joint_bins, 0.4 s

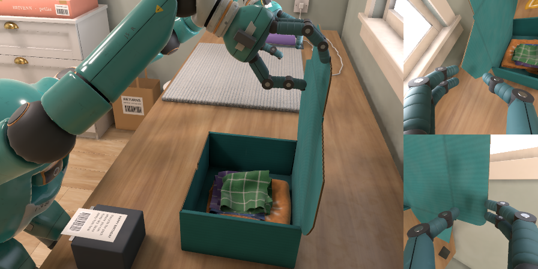R joints 153 43 -65 54 59 -78 41, 768 -73 1170, 88 4 -47, 47 2 88, 41, tips 0 -28 145, 12 31 146, -12 31 146. L joints 136 73 -52 53 -76 79 -146, 734 292 1089, 63 -51 -59, -78 -44 -45, 39, tips 0 29 145, 12 -28 146, -12 -28 147. Torso joints 231. Base. Camera 726 -640 1382, -20 83 -53, 97 23 0

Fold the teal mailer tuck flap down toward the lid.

132 120 129 110 128 131 119 112 128 124 128 128 131 129 128 131 129 128 128 128 128 128 128 128 79 128 128 128 128 128 128 128 128 128 128 128 128 128
